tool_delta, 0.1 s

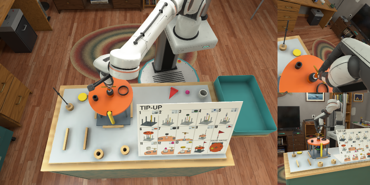R -145 648 412, -4 100 -2, -55 0 84, 0, tips 20 57 176, 24 71 178, 9 64 89, -14 61 79, -31 60 72. Camera 892, -1 87 49, 100 1 0

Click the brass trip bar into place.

R501499496500499500500t503521493i503483493m500500500r500500500l501500500
